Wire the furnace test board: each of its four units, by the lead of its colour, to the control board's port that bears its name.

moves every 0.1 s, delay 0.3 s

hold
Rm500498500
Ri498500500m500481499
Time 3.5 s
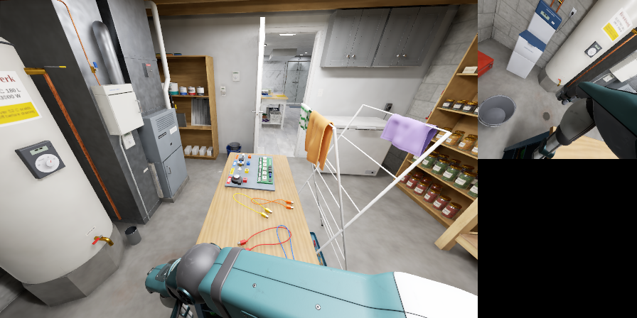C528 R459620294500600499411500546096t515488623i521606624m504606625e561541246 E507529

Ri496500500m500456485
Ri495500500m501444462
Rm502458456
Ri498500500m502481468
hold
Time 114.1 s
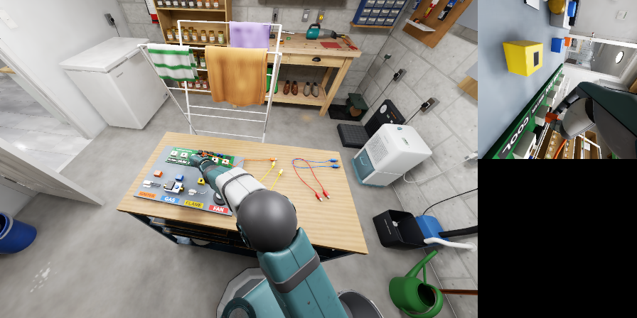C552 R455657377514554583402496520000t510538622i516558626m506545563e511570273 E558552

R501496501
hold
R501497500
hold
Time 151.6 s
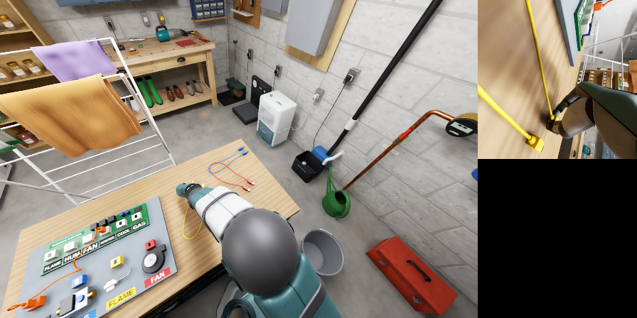C552 R445669341513573567401511507003t515534624i516559625m507544568e506561261 E558552

Rt501506499m500501497
Ri501495499
hold
hold
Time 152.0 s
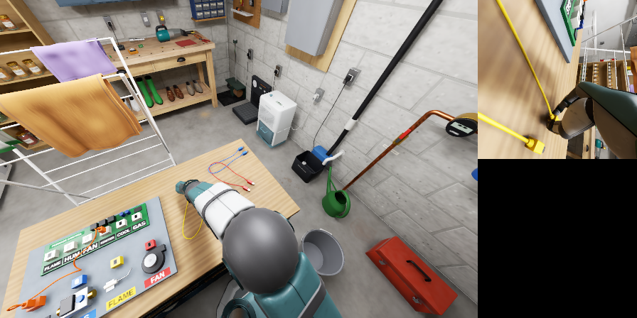C552 R445669342516579559401510513002t515535624i516559625m507544565e507561261 E558552

R501486501499501500500t501509497i501493498
R502467501t501514495i502488496
R502449501499503502500t501514495i502487495
R504443500498505504500t501509498i502490497
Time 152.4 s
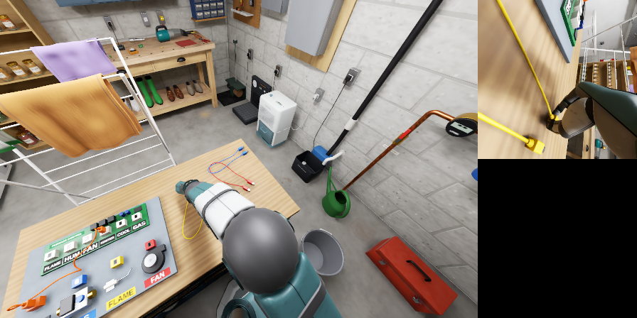C552 R445669342516579559401510513002t515535624i516559625m507545563e507561261 E558552

R507444503496510508500t500504499i501494498
R510451504493516512500
R513468505491520516500
R515485506490522518500
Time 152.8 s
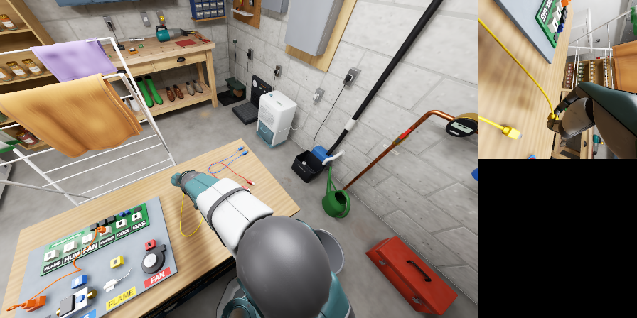C552 R446651342516581557402507517001t515536624i516559625m507545563e512553255 E558552

R516496506490522519500
R516499506490522519500
R516499505490522519500
R516500505491522520500
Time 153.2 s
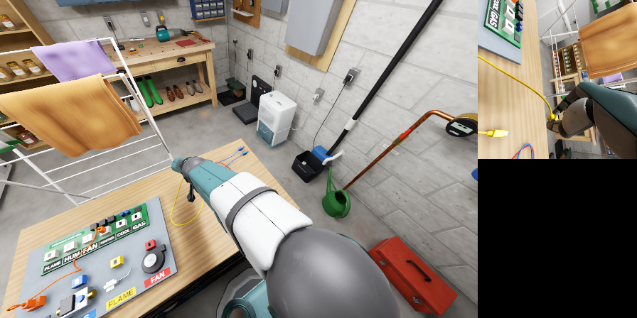C552 R451636343509591541412488546002t515535624i516559625m507545563e520546250 E558552

R517500505491522520500
R518500505491521520500
R517500505491521520500
R517500505491521521500
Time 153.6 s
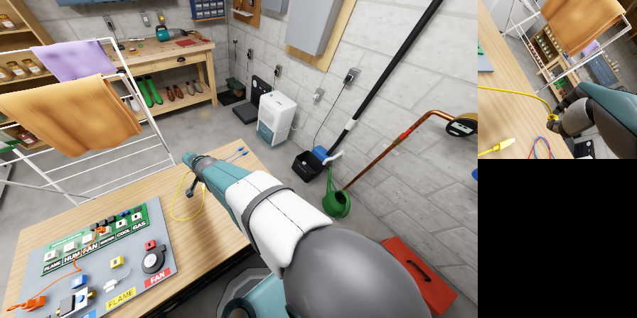C552 R456637344495596528433476571002t515535624i516559625m507545563e523545250 E558552

R517500504491521522500
R518501504492520522500
R517502504492519521500
R516502503493517519500
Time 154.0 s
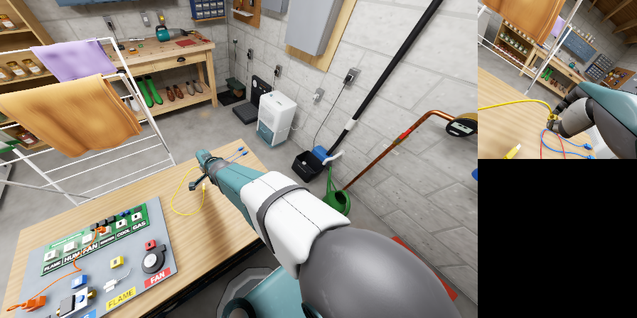C552 R463637346471594519471472592002t515535624i516559625m507545563e527544249 E558552

R512501502494513515500
R509501502496509511500
R505500502498505506500
hold
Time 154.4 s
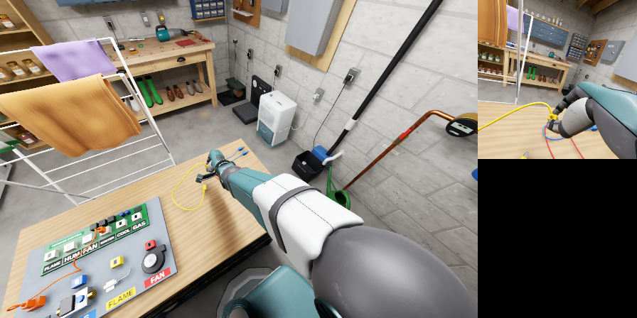C552 R469637347449584520504479598002t515535624i516559625m507545563e529543250 E558552

hold
hold
hold
hold
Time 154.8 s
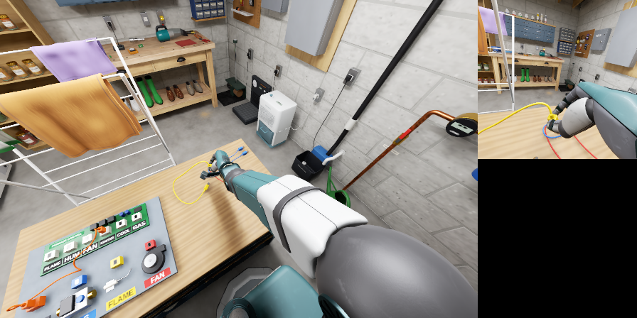C552 R470637348444580521511483598002t515535624i516559625m507545563e529543250 E558552

hold
R501500500
hold
hold
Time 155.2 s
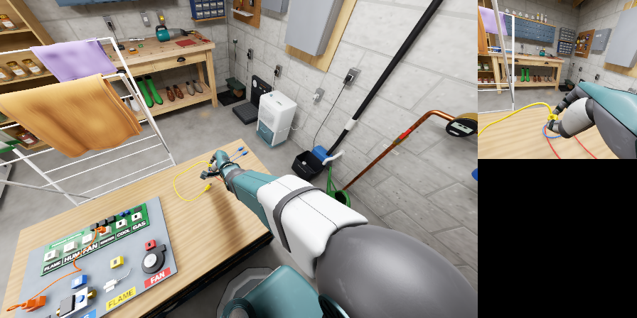C552 R470637348444580521511483598002t515535624i516559625m507545563e529543250 E558552

Rt502506499
hold
B498500500
B492500499
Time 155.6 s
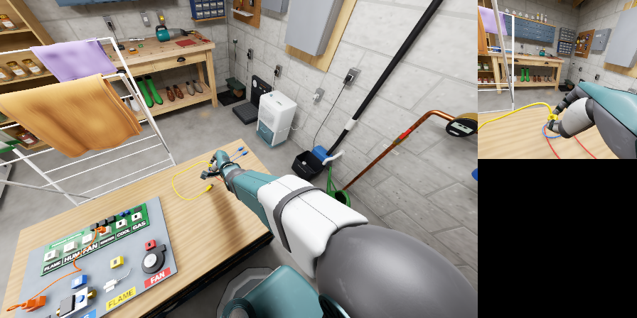C552 R471637348444580521511482598002t515535624i516559625m507545563e529543250 E558552

B483500499
B473500499
B464500499
B457500498
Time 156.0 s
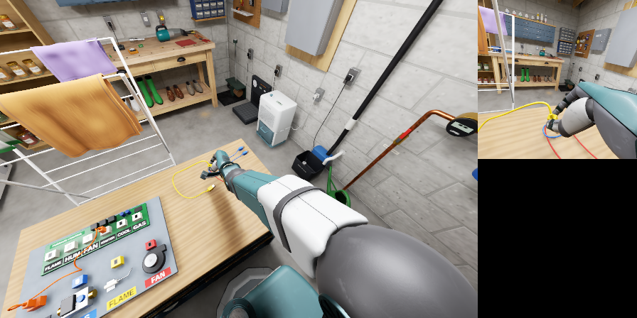C552 R470637348444580521511483598002t516535624i516559625m507545563e528543249 E558552

B450500497
Rt500506498i501495499 B443500497
B437500497
B433500497
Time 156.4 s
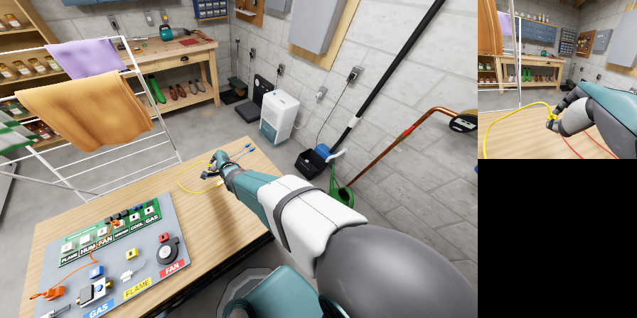C552 R470637348444580521511483598002t516535624i516559625m507545563e529543250 E558552

B431500497
B429500497
B428500496
B428500496
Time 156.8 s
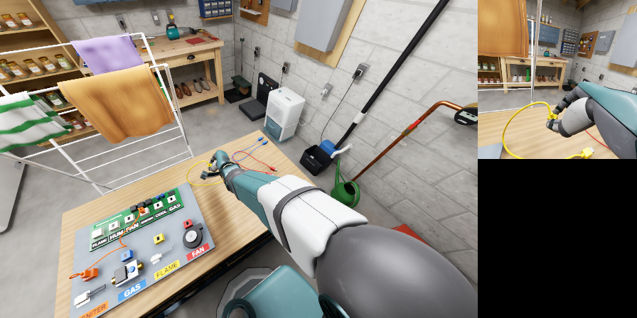C552 R470637348444580521511482598002t516536624i516560625m507545563e526543248 E558552

B431500497
B434500498
B438500498
B444500497
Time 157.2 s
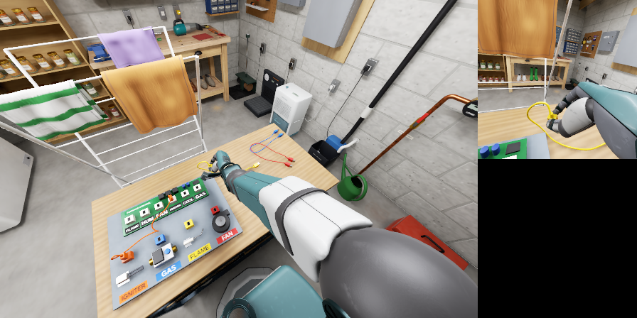C552 R472637346444580521511483598002t516536624i516560625m507545563e528542244 E558552

B450500497
Rt500504499i501493498 B457500498
B465500498
B474500499
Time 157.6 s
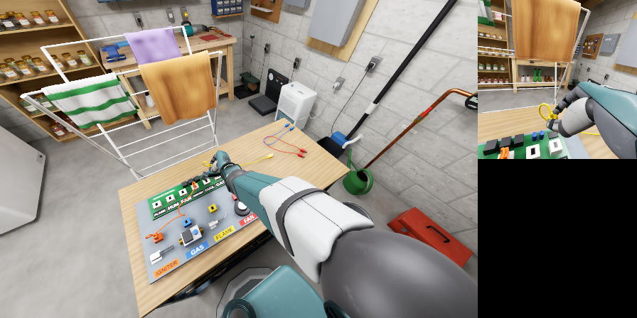C552 R471636348444580521511482598002t516536624i516560625m507545563e527543250 E558552

B483500499
B492500500
hold
hold
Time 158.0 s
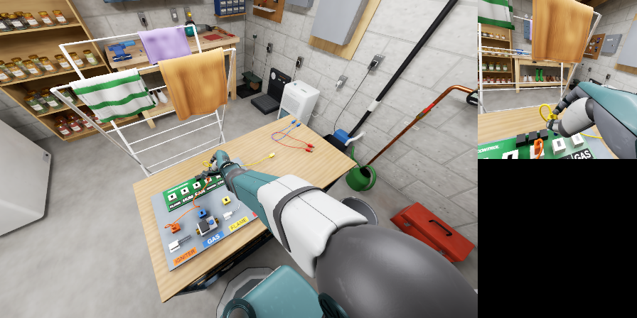C552 R471637348444580521511482598002t516535624i516560625m507545563e529543251 E558552

hold
hold
hold
hold
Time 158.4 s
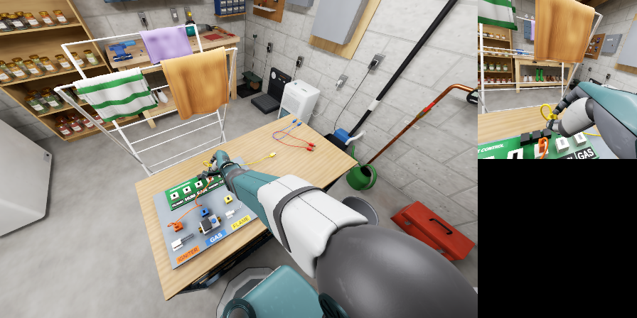C552 R471637348444580521511482598002t516535624i516560625m507545563e529543250 E558552

R518500505500504502500
R537500510499509503500
R551500513499513505500
R556500514499514505500t500506498
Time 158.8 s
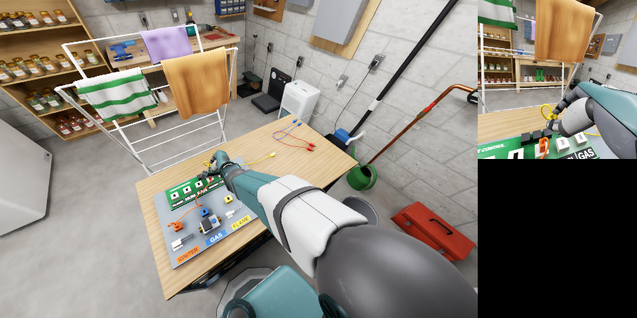C552 R473637349444580522513483598002t516535624i516560625m507545563e530543250 E558552

R559501516499515505500
R561501517499515505500t501508497i501491497
R562500516499515505500t501509497i501490496
R562500516500515505500t501510497i502488496
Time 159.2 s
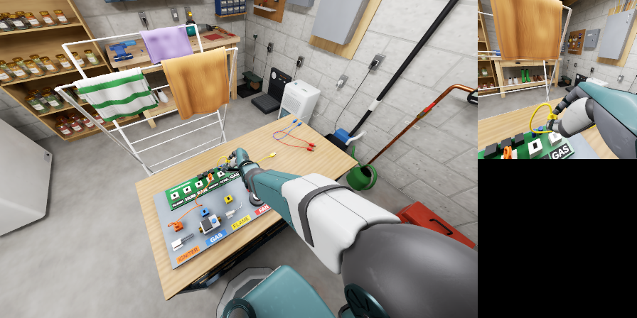C552 R492637354443577530531485594002t516536624i516560625m507545563e535542250 E558552

R562500516500515506500t501512496i502487495
R561501516500515506500t501513496i502486495
R561501516500515505500
R562500516501515505500t501514495
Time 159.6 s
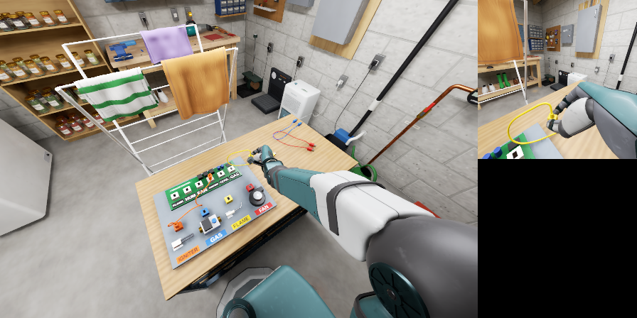C552 R517637361445572542551490585001t516536624i516559625m507545563e541542252 E558552

R562500516501514505500
R562500516501514505500
R561501516502514505500
R561500515502514505500
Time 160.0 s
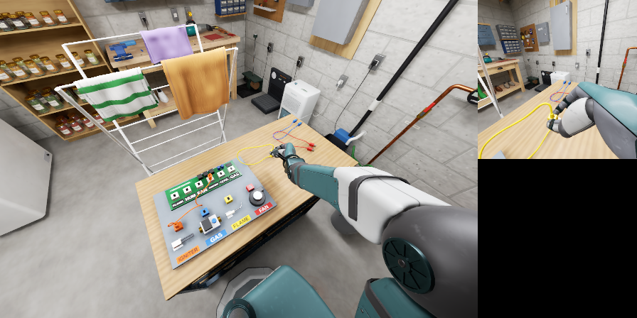C552 R541637369450568553569495572001t515536624i516559625m507545563e548543255 E558552

R557500514502512505500
R550500512502511504500
R538500509501508503500
R527501506501505502500
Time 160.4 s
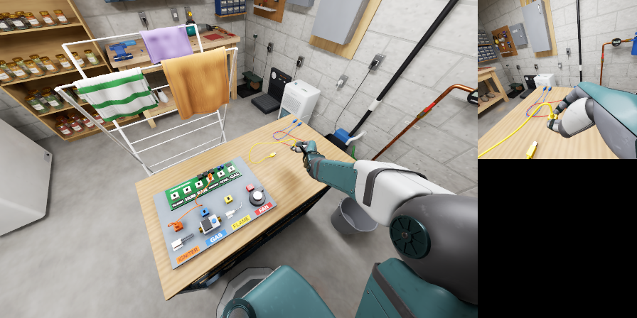C552 R566637376456563564582499557001t515536624i516559625m507545563e555547259 E558552

R515500502501503501500t501508498i502490497m500500499
Rt501504499i501494498
hold
Rm500500501
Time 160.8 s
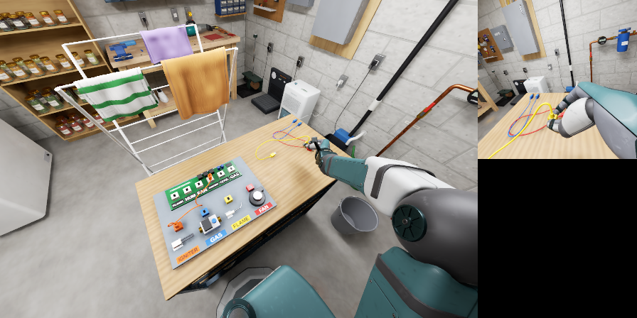C552 R580637380460560569588502548001t515536624i516559625m507545563e561550263 E558552

R501500500
hold
hold
hold
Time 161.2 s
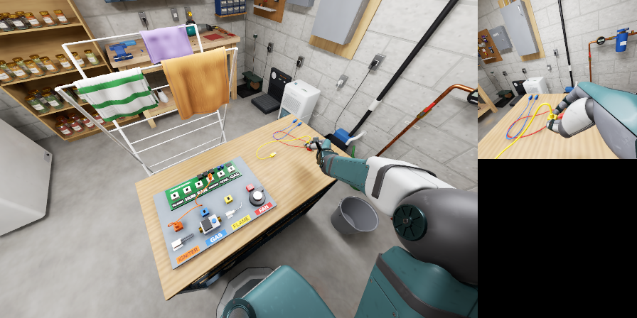C552 R581637380460560570588502548002t516535624i516559625m507545563e561550263 E558552

R501500500
hold
hold
hold
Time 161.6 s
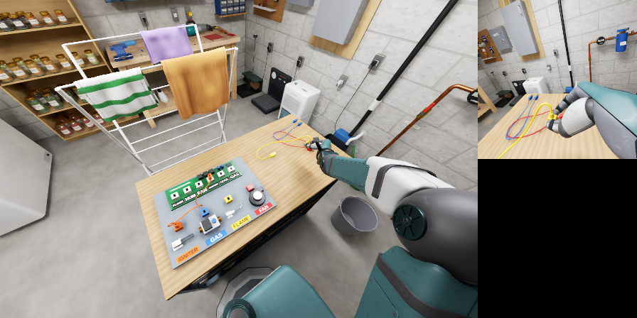C552 R581637380460560570588502548002t516535624i516559625m507545563e561550263 E558552

hold
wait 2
B497500500
B490500500
B480500500
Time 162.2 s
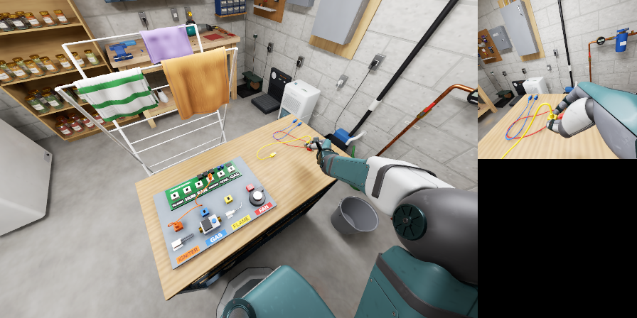C552 R581637380461560570588502548002t516535624i516559625m507545563e561550263 E558552

B470500500
B460500500
B451500500
B444500500
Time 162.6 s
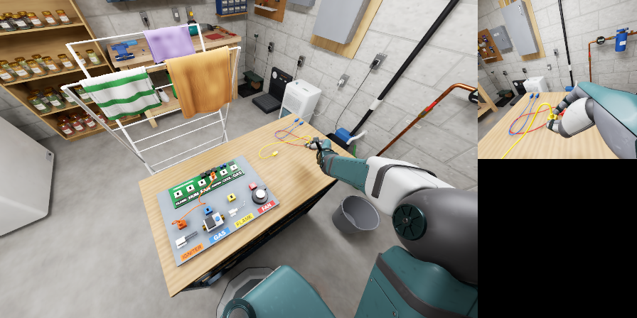C552 R581637380460560570588502548002t516535624i516559625m507545563e562550264 E558552

B439500500
B435500500
B431500500
B429500501
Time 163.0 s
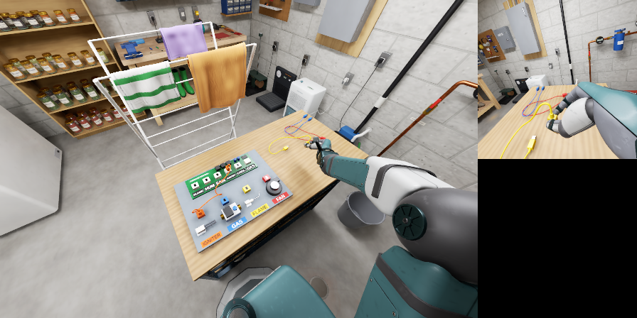C552 R581637380461560570588502548002t516535624i516559625m507545563e564550265 E558552

B430500501
B432500501
B436500500
Rt500506498 B440500500
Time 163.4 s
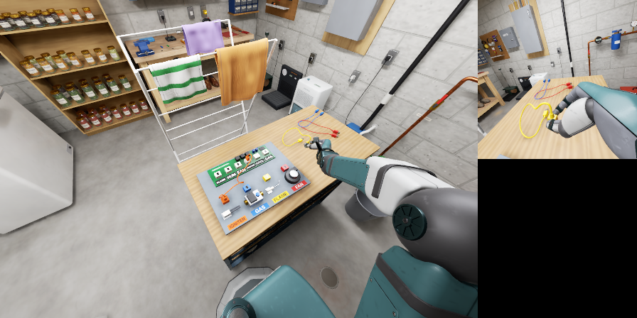C552 R581637380461560570588502548002t516535624i516559625m507545563e565550265 E558552

B446500501
B454500501
B462500500
B472500500
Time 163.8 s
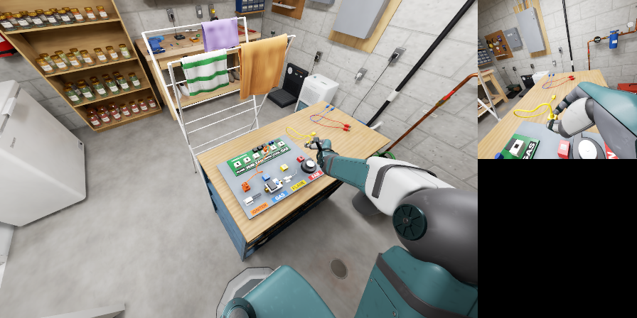C552 R581637380461560570588502548002t516535624i516559625m507545563e564550265 E558552

B482500500
B492500500
hold
hold
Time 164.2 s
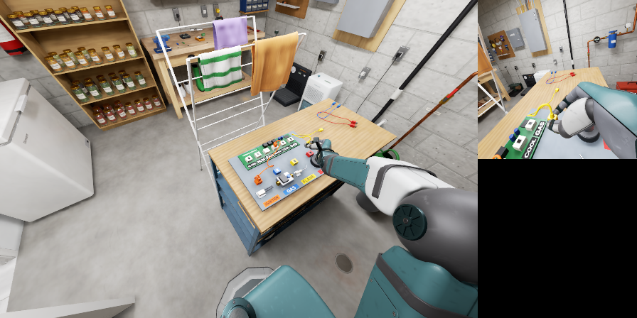C552 R581637380461560570588502548002t515535624i516559625m507545563e562550264 E558552

hold
hold
R493507496497498499500
R486516491494496499500
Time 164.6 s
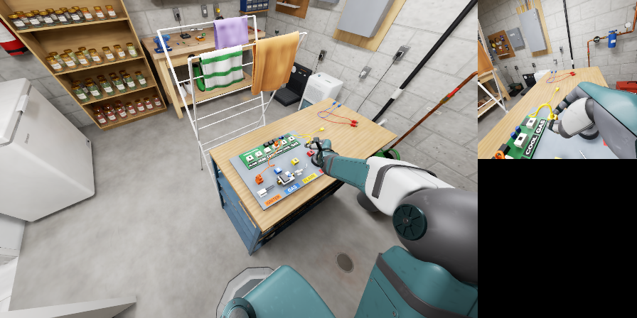C552 R581637380461560570588502548002t515535624i516559625m507545563e561550263 E558552

R481523489493495499500
R481526489493495499500
R486526492495496499500
R493522496497498499500
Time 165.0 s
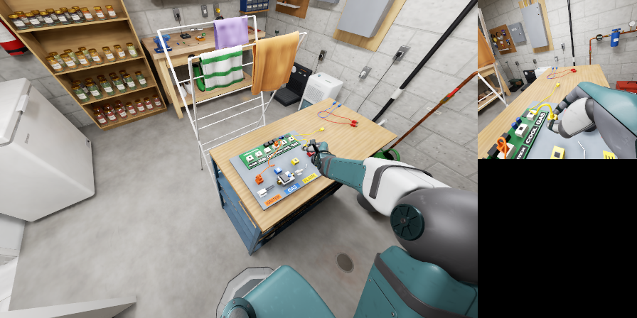C552 R577641377459564565586503551002t515535624i516559625m507545563e561550263 E558552

R498514498
hold
R500500500
hold
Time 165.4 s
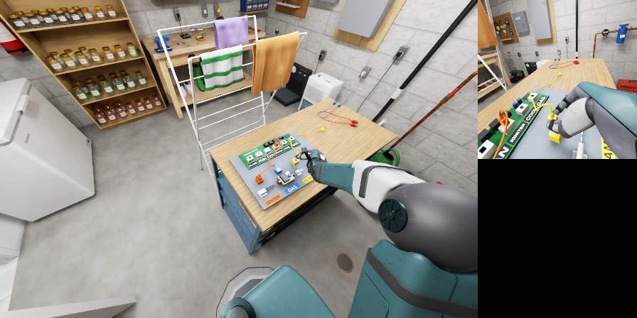C552 R573652374457569559584505554002t515535624i516559625m507545563e560553266 E558552

hold
hold
hold
R499500500
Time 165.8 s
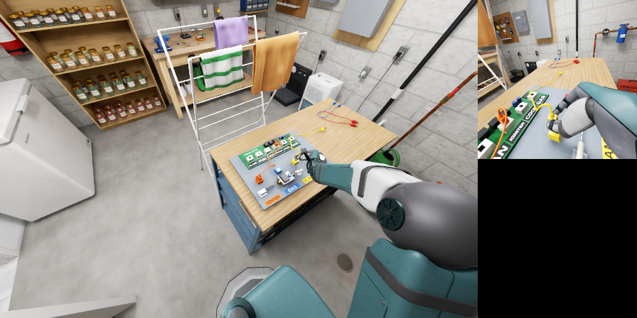C552 R573652374457569559584505554002t515535624i516559625m507545563e560553267 E558552

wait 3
R501502500499500500500
R502504500
R502505500499500500500
R501505500
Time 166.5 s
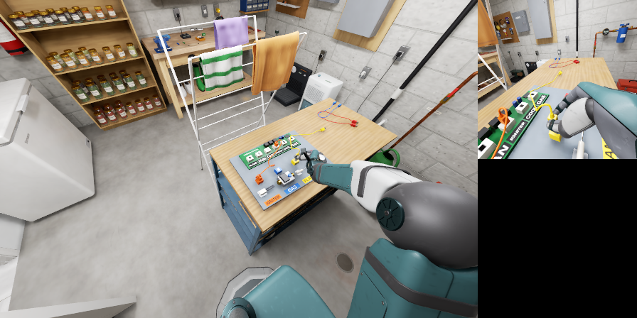C552 R572652374457569559584506554002t515535624i516559625m507545563e560553267 E558552

R501505500
R500504500
R500504500
R500505500
